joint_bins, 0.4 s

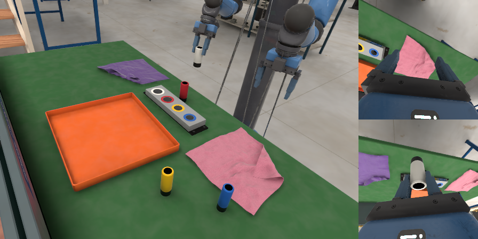R joints -8 -23 130 0 -87 0, 362 -173 182, 34 5 -94, -15 99 0, 38. L joints 1 17 97 0 -114 -1, 526 223 215, 0 0 -100, 0 100 0, 94. Torso joints 818. Base. Camera 1285 366 569, -67 -44 -60, -60 79 10

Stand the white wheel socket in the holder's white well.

127 127 128 128 128 128 77 128 128 129 128 128 128 255 128 182 124 122
